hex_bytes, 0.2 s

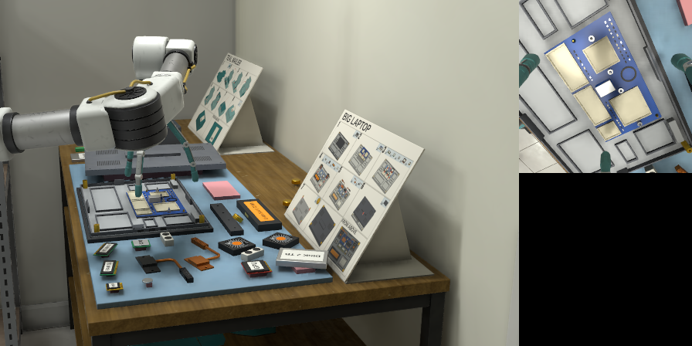R -239 474 1645, 0 100 0, 74 0 -68, 175, tips 0 -96 200, 83 48 200, -83 48 200. Base. Camera 553, 0 27 96, 100 -1 0

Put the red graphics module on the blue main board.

7E588E8008008008000B18008778017A27CA80285E7C9802800800800
